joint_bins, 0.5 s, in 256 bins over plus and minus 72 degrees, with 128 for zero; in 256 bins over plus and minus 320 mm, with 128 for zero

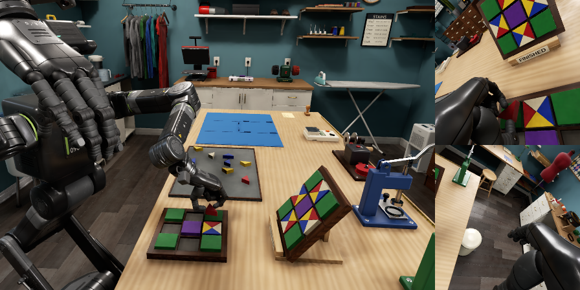R joints 126 45 -76 55 -99 97 -170, 556 -399 417, 0 0 -100, 100 0 0, 96, tips 15 -12 123, 21 106 124, 4 106 125, -13 107 122, -28 104 102. L joints 106 1 -110 77 72 -94 120, 550 4 62, 3 4 -100, -72 -70 -5, 11, tips 17 -27 107, 18 -63 108, 7 -43 68, -10 -41 60, -22 -40 55. Torso joints 270. Camera 854 -631 540, -38 85 -36, 91 41 2

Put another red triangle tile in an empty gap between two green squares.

128 128 128 128 128 128 128 255 128 128 128 128 128 128 128 128 128 128 128 128 128 128 128 111 115 147 113 102 133 98 22 128 128 128 128 128 128 128 128 128 128 128 128 128 128 128 128
